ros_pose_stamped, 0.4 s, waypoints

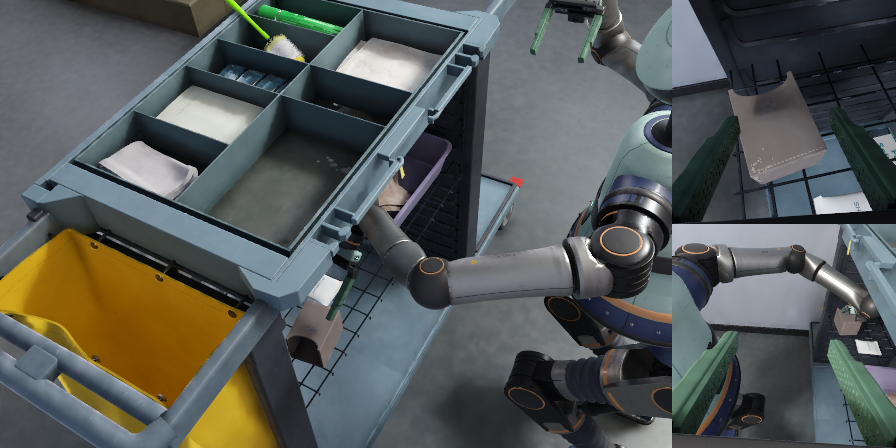R 289 -126 1116, -4 93 -37, 100 2 -5, 80. L 564 404 770, 13 75 -65, 99 -14 3, 80. Camera 5 993 1904, 42 -52 -74, -85 -52 -11
right_pose: {position: {x: 0.2890, y: -0.1257, z: 1.1161}, orientation: {x: -0.589, y: -0.583, z: -0.376, w: 0.415}}
right_gripper: {position: 0.0800}
left_pose: {position: {x: 0.5637, y: 0.4043, z: 0.7700}, orientation: {x: -0.682, y: -0.602, z: -0.323, w: 0.261}}
left_gripper: {position: 0.0800}

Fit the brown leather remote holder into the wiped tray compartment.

right_pose: {position: {x: 0.2890, y: -0.1256, z: 1.1161}, orientation: {x: -0.589, y: -0.583, z: -0.376, w: 0.414}}
left_pose: {position: {x: 0.5676, y: 0.4200, z: 0.7702}, orientation: {x: -0.795, y: -0.463, z: -0.365, w: 0.144}}
